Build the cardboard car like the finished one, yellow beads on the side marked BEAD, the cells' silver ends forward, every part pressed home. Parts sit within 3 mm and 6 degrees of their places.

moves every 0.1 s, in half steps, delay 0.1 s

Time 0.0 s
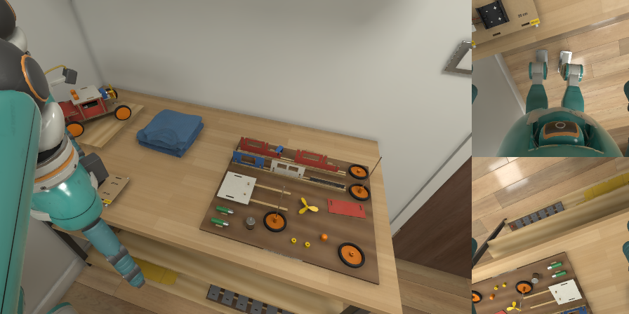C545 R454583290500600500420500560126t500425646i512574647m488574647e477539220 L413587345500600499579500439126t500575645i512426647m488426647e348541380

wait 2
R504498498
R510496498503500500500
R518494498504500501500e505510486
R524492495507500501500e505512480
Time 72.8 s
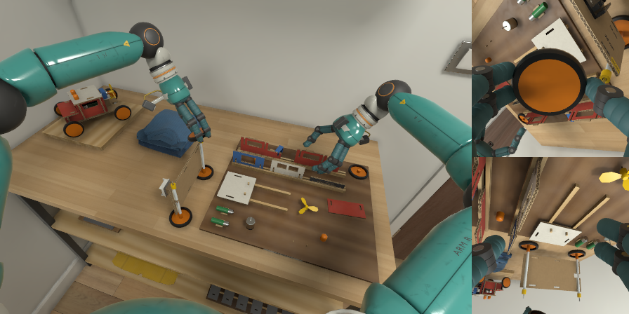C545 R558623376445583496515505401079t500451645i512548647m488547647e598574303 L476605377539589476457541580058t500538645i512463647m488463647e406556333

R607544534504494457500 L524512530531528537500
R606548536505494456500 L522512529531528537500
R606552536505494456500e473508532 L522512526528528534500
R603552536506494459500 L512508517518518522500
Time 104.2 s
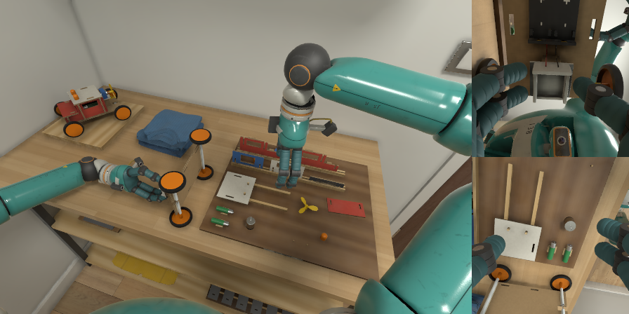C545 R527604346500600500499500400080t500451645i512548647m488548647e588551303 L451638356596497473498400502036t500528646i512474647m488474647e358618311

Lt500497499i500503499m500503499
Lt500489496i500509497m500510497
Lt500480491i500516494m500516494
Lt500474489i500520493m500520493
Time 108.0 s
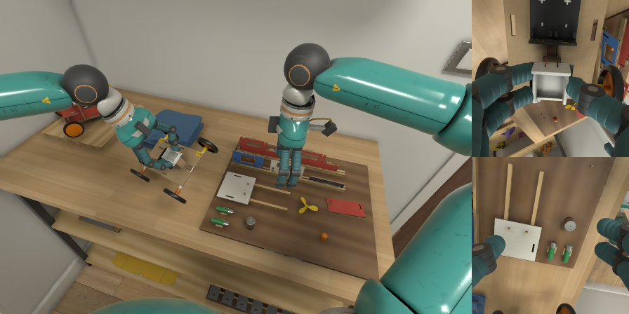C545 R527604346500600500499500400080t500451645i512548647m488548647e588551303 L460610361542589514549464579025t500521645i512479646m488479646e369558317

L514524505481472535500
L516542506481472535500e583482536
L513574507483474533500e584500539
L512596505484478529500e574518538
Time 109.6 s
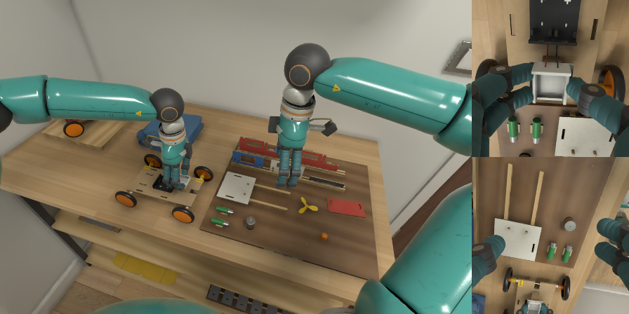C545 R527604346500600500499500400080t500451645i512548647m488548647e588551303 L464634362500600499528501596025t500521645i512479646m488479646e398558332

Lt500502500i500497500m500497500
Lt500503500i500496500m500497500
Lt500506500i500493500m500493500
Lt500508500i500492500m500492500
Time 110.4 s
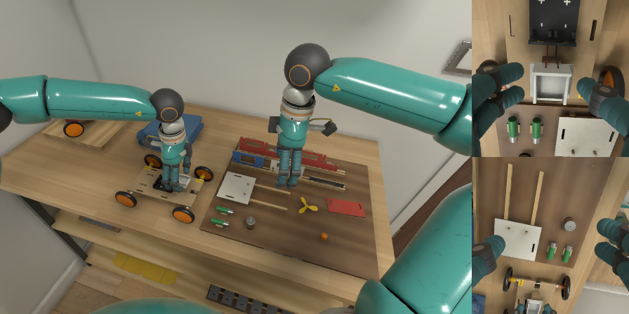C545 R527604346500600500499500400080t500451645i512548647m488548647e588551303 L464634362500600499528501596046t500532645i512469646m488469646e397558332

hold
hold
hold
hold
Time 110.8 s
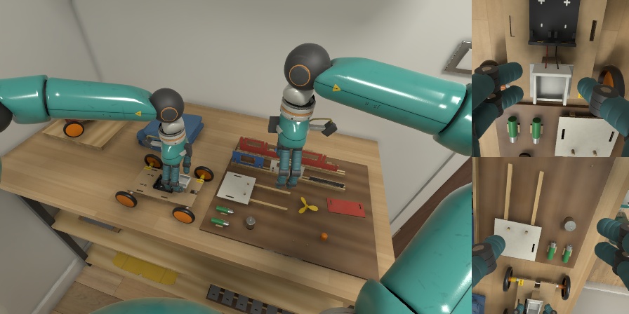C545 R527604346500600500499500400080t500451645i512548647m488548647e588551303 L464634362500600499528501596047t500533645i512468646m488468646e397558332

hold
hold
hold
hold
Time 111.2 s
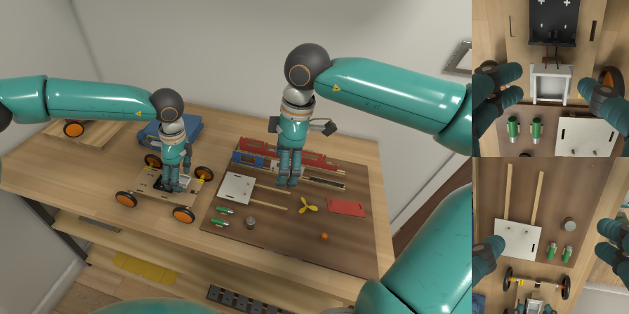C545 R527604346500600500499500400080t500451645i512548647m488548647e588551303 L464634362500600499528501596047t500533645i512468646m488468646e397558332

hold
hold
hold
hold
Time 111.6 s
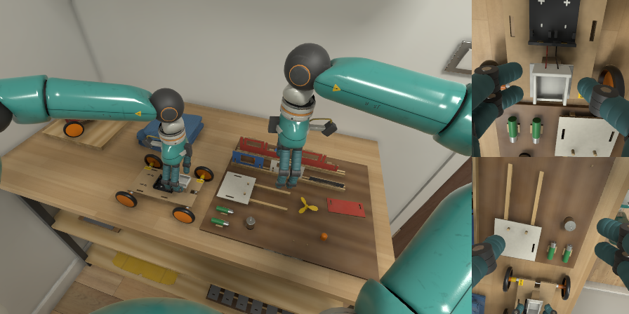C545 R527604346500600500499500400080t500451645i512548647m488548647e588551303 L464634362500600499528501596047t500533645i512468646m488468646e397558332

hold
hold
hold
R472530495500506500500t500508500i500493500m500493500 L490468502
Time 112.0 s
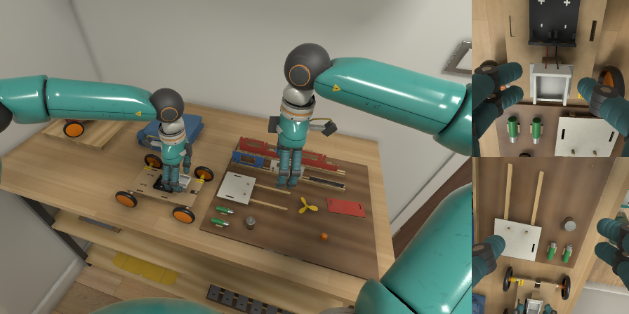C545 R527604346500600500499500400080t500451645i512548647m488548647e588551303 L464634362500600499528501596047t500533645i512468646m488468646e397558332

R444560489500512500500t500513500i500488500m500488500 L475438504498498496500t500505500i500495500m500495500
R432572486500516500500i500488500m500488500 L437444512498494487500t500513500i500487500m500487500
R430572487500516500500t500511500i500488500m500488500 L402468518495490482500t500521500i500480500m500479500
R432572488500514500500t500511500i500488500m500488500e451504544 L382478519495490479500t500525500i500475500m500475500
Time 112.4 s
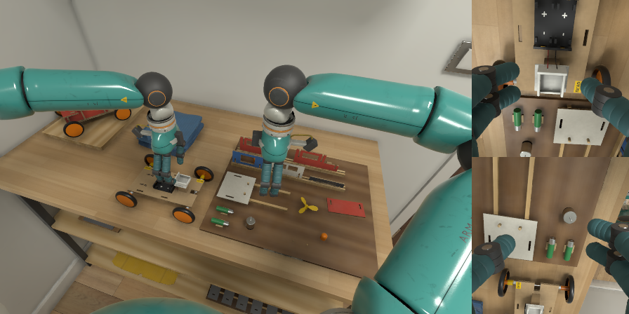C545 R518614344500600500492500400059t500462645i512538647m488538647e583552308 L457625364504600499526500597057t500538645i512463646m488463647e390556328

R434572488499514501500t500512500i500488500m500488500e451504541 L379480519495490479500t500524500i500475500m500476500
R433570487499514501500t500505500i500496500m500496500 L380478520495488479500
R433570487500514500500t500505499i500496499m500496499 L380480520495488479500e424518441
R434572488501516501500t500503500i500497500m500497500 L379480522495488479500
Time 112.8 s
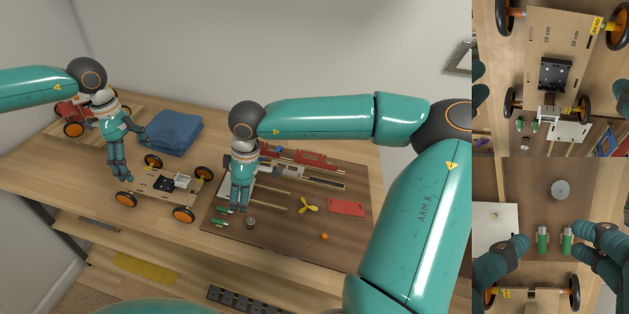C545 R503630341500600499481499402035t500474646i512526647m488526647e572553318 L432620368520598496517500598115t500567645i512434647m488435647e367560317

R440566488500514503500t500504500i500495500m500495500 L387480518496490480500
R461540492499508501500t500501500i500499500m500499500 L431488512498494487500
Rt500505499i500497499m500496499 L477496504
Rt500501500i500498500m500498500
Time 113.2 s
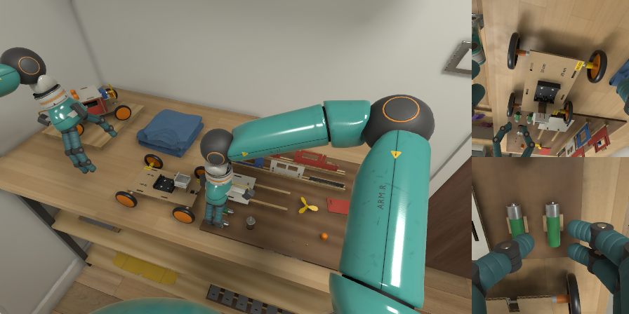C545 R491643339500600499472499404028t500477645i512522646m488522646e560557326 L410617372534594495510501599119t500569645i512432647m488433647e357564307

R503500500t500504499i500497499m500497499
Rt500508498i500493499m500494499
Rt500501500i500499500m500499500
Rt500496501i500502501m500502501
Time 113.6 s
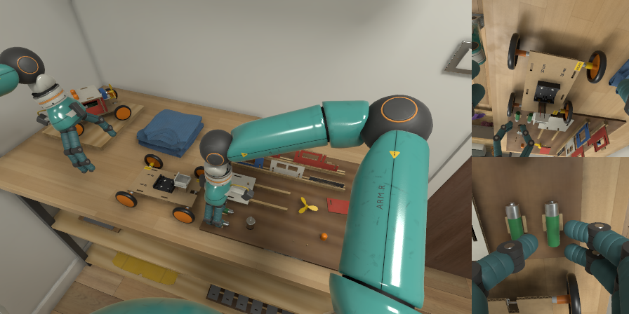C545 R491643339499600499472499404020t500482644i512519645m488519646e560558326 L410616372534594495510501599119t500569645i512432647m488433647e357564307

hold
Rt500497501
hold
R500504500
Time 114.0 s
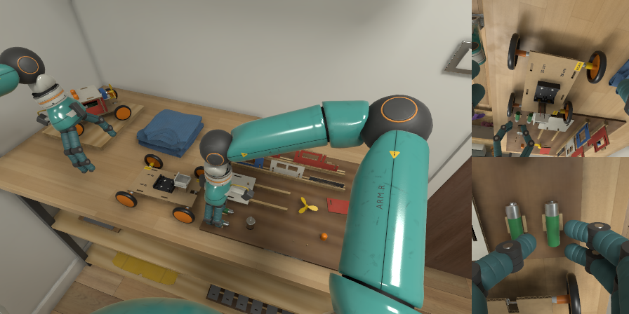C545 R491643339499600499472499404024t500479645i512520646m488520646e560558326 L410616372534594495510501599119t500569645i512432647m488433647e357564307

R497524500501502499500t500504499i500497499m500497499
R496540499t500501500i500500501m500499500
R497538500t500504499i500497500m500497500
R500524500t500499500i500501500m500501500
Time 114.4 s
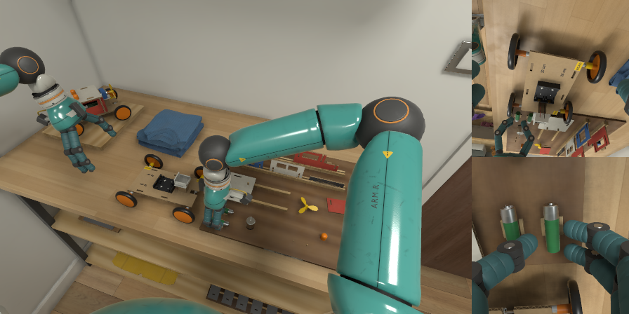C545 R490647338500600499471499404022t500480645i512519646m488519646e559560328 L410616372534594495510501599119t500569645i512432647m488433647e357564307

R499512499i500499500m500500501
Ri500501500m500501500
R500500500
Rt500504500i500496500m500496500
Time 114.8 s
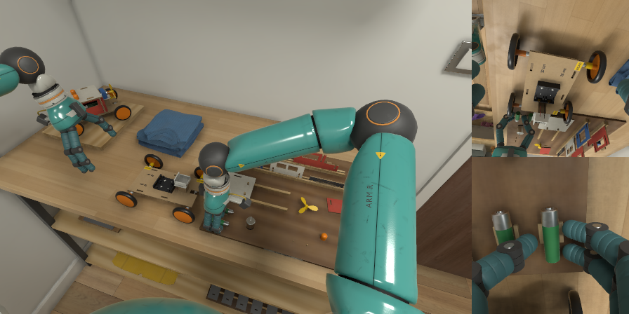C545 R490651338500600499471499404022t500480645i512518646m488518646e558561329 L410616372534594495510501599119t500569645i512432647m488433647e357564307

hold
hold
Rt500504500i500501500m500496500
Ri500501500m500496500
